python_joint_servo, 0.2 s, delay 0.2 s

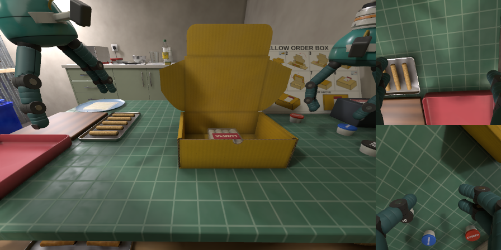R joints 71 75 -44 101 86 -95 1, 495 -325 117, 1 0 -100, 76 66 1, 55, tips 0 -38 145, 12 34 146, -12 35 146. L joints 71 64 -35 118 84 -99 53, 454 198 149, 9 -13 -99, -98 18 -11, 126, tips 0 75 145, 12 -74 147, -12 -74 146. Torso joints 433. Base. Head 0 26. Camera 195 0 220, 90 0 -43, 0 -100 0
right.servo_j([1.246, 1.306, -0.767, 1.768, 1.499, -1.659, 0.010])
right.gripper.move(0.055)
right.move_thumb(0.000, -0.038, 0.145)
right.move_index(0.012, 0.034, 0.146)
right.move_middle(-0.012, 0.035, 0.146)
left.servo_j([1.234, 1.125, -0.608, 2.059, 1.469, -1.731, 0.925])
left.gripper.move(0.126)
left.move_thumb(0.000, 0.075, 0.145)
left.move_index(0.012, -0.074, 0.147)
left.move_middle(-0.012, -0.074, 0.146)
torso.move(0.433)
base.move(0.000, 0.000, 0.000)
head.move(0.000, 0.449)

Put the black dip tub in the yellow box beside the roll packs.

right.servo_j([1.102, 1.474, -0.749, 1.628, 1.552, -1.519, 0.016])
right.gripper.move(0.060)
right.move_thumb(0.000, -0.039, 0.145)
right.move_index(0.012, 0.038, 0.146)
right.move_middle(-0.012, 0.038, 0.146)
left.servo_j([1.239, 1.126, -0.606, 2.060, 1.471, -1.734, 0.927])
left.move_thumb(0.000, 0.076, 0.146)
torso.move(0.432)
head.move(0.002, 0.448)
